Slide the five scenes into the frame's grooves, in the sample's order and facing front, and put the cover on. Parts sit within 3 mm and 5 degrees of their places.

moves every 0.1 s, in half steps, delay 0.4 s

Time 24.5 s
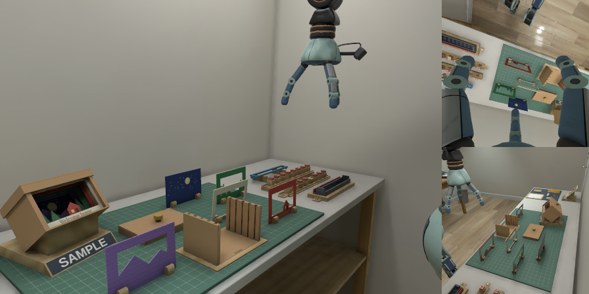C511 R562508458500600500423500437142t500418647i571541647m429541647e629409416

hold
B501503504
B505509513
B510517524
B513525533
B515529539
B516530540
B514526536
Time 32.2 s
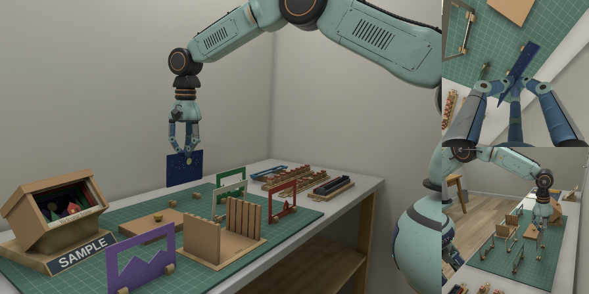C511 R477543479499600500424499564000t500490646i505503646m494503646e551448439

R534494395502500496500
R534500395502500496500
R532502394502500496500
R530500398502500496500
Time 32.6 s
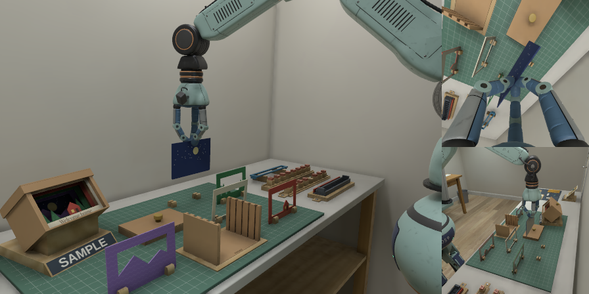C511 R485535455501600502424499564000t500490646i505503646m494503646e558434427

R527502411
R524506428
R514512456
R506516481
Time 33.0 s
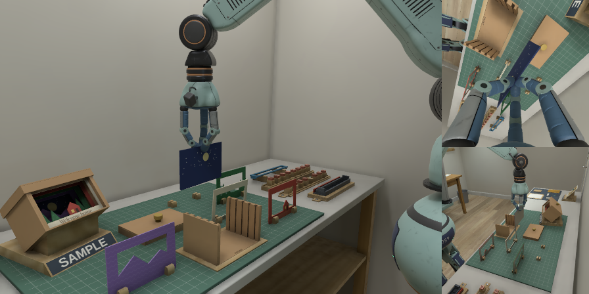C511 R492535435503600504424500564000t500490646i505503646m494503646e564427417

hold
hold
hold
R500506500501500498500
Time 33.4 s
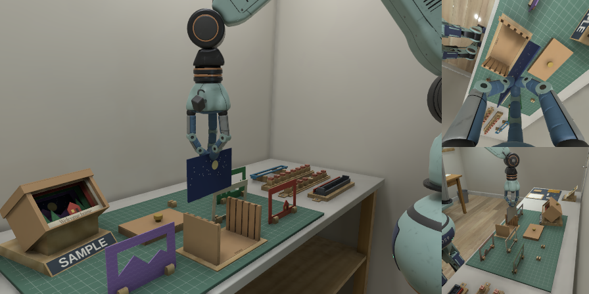C511 R496537422504600505423500564000t500490646i505503646m494503646e565425414

R500512500503500497500
R500512500
R500510500
R500510500
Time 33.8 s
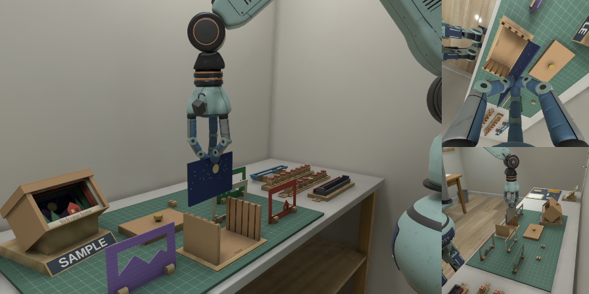C511 R496538422504600504424500564000t500490646i505503646m494503646e565426414

R498510499
R497510497
R496510494
R497510497
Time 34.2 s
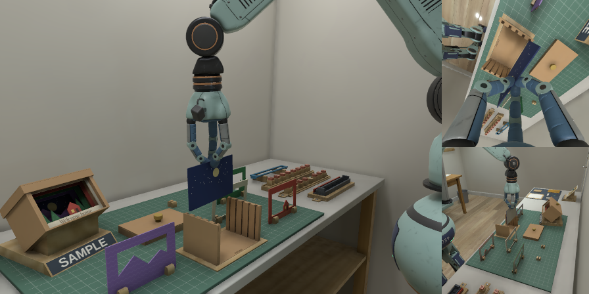C511 R496540422505600506424500565000t500490646i505503646m494503646e563427414

R500510500
hold
R500502500
hold
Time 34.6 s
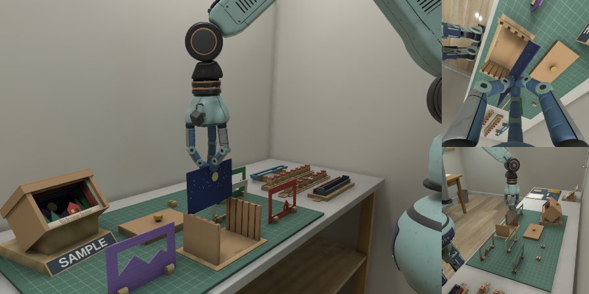C511 R496543421505600506424500564000t500490646i505503646m494503646e562428413

hold
R503512503495500502500
R504528506491500505500
R506542507493500506500
R504552506495500507500
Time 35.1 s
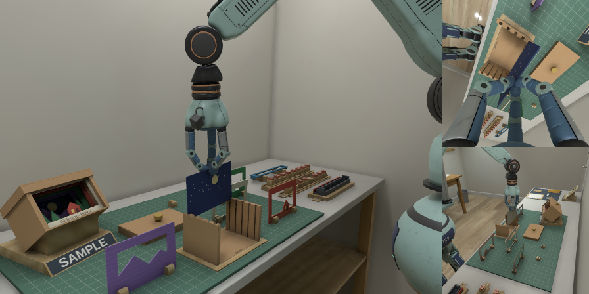C511 R496544421505600506424500564000t500490646i505503646m494503646e561428413

R504558502496500505500
R502554501
R500540500
R500526500
